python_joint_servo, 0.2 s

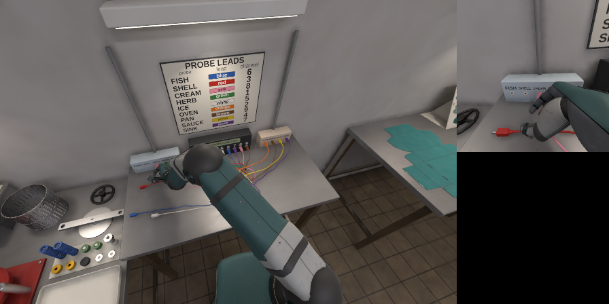R joints -46 60 90 -26 59, 528 538 905, -3 71 -70, 100 5 1, 13, tips 15 27 124, 15 67 125, 6 43 74. Torso joints 710. Base. Head 0 48. Camera 19 173 1661, 67 -1 -74, -1 -100 0
arm.servo_j([-0.804, 1.050, 1.573, -0.459, 1.027])
arm.gripper.move(0.013)
arm.move_thumb(0.015, 0.027, 0.124)
arm.move_index(0.015, 0.067, 0.125)
arm.move_middle(0.006, 0.043, 0.074)
torso.move(0.710)
base.move(0.000, 0.000, 0.000)
head.move(-0.009, 0.839)

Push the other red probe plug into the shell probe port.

arm.servo_j([-0.809, 1.060, 1.562, -0.457, 1.028])
head.move(-0.009, 0.837)
